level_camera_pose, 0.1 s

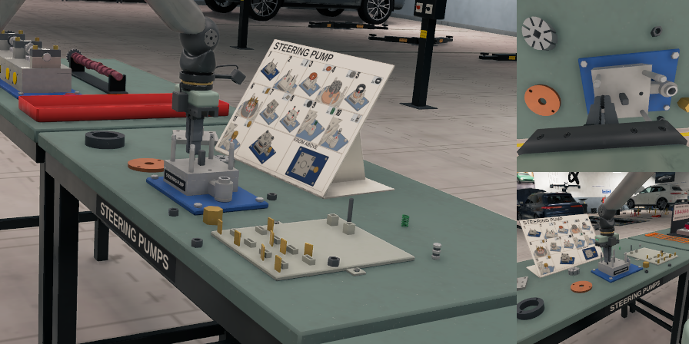R -101 387 1643, 0 100 1, 50 0 -87, 6. Base. Camera 460, 2 25 97, 100 -7 0
R475597661500600501550500413006 B500500500

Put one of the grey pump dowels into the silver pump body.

R475597661500600500550500413000
